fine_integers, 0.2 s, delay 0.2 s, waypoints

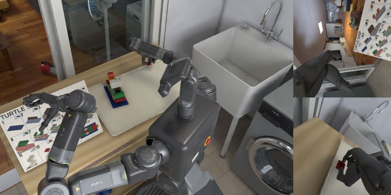R 557 -521 38, 0 0 -100, -39 -92 0, 8, tips 18 31 106, 18 62 108, 6 45 64, -10 41 57, -22 41 52. L 425 370 412, 37 69 -62, -92 36 -15, 96, tips 15 12 123, 21 -106 124, 4 -106 125, -13 -107 122, -28 -104 102. Base. Camera -268 670 1201, 40 -57 -72, -80 -60 4
55749,-52108,3792,-30771,6284,-35,784,1772,3064,10645,1831,6235,10800,650,4460,6357,-1005,4134,5707,-2158,4103,5183,42520,37026,41179,-13617,18410,4733,9600,1507,1203,12307,2108,-10567,12423,401,-10620,12530,-1251,-10690,12154,-2811,-10437,10222,0,0,0

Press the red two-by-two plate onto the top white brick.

55396,-45101,10135,-31376,1712,-72,0,1773,3466,10444,1831,5637,10502,651,4489,6348,-949,4096,5742,-2102,4040,5214,42519,37028,41185,-13625,18402,4694,9600,1507,1203,12307,2108,-10567,12423,401,-10620,12530,-1251,-10690,12154,-2811,-10437,10222,-6,-8,-2
